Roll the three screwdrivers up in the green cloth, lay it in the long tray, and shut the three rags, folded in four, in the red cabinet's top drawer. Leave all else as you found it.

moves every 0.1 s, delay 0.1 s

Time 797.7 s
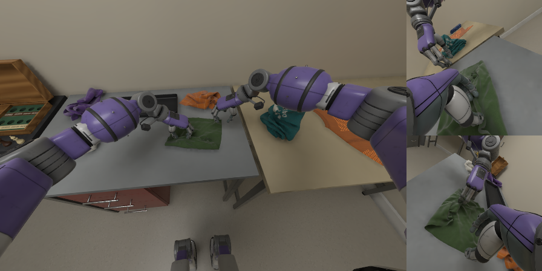C555 R522614353500600500402500518034t515522624i524571625m507572625r490540566e589547295 L475627340500600500401500487034t515478624i524428625m506428625r490460566e413567279 E495555

R498502509 L501499513500497500500
R497502509 L499494515500495500500
R495502510500501500500 L499488516500494500500
R493503510 L499485518500494500500
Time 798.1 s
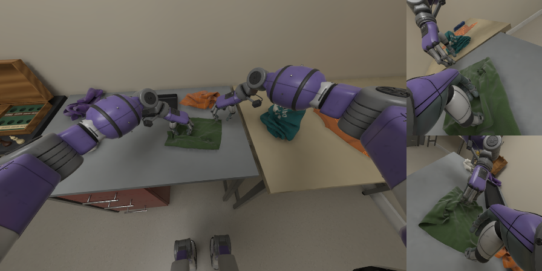C555 R521615356500600500402500518034t515522624i524571625m507572625r490540566e586548296 L475626345500600500402500482034t515478624i524428625m506428625r490460566e416566281 E495555

R493504510500501500500 L500488520500494500500
R494505510 L500494521500495500500
R495505510501501500500 L500498523500495500500
R495506511501501500500 L500501525501496500500
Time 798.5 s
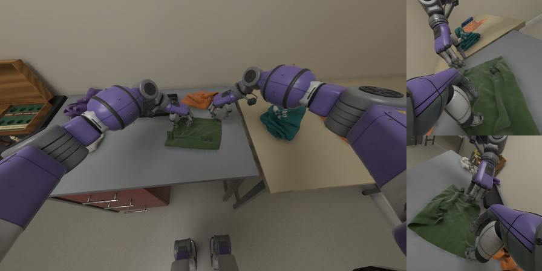C555 R519617361500600499402500520034t515522624i524571625m507572625r490540566e580550299 L475622353500600499403500474034t515478624i524428625m506428625r490460566e420563285 E495555

R495508511 L500503527501496500500
R495508510500501500500 L500505527501496501500
R497507508 L500505523500497501500
R498505506 L500504517500498501500
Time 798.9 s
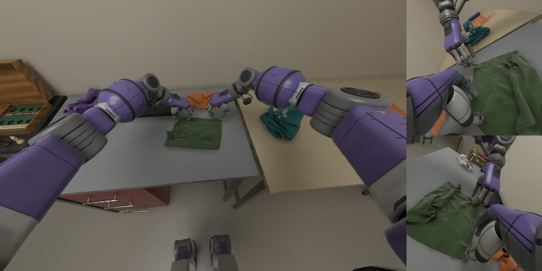C555 R517620365500600500402500521034t515522624i524571625m507572625r490540566e574552301 L475623364501600500405500468034t515478624i524428625m506428625r490460566e431561291 E495555

R499503503 L500502509
hold
L499500501
hold
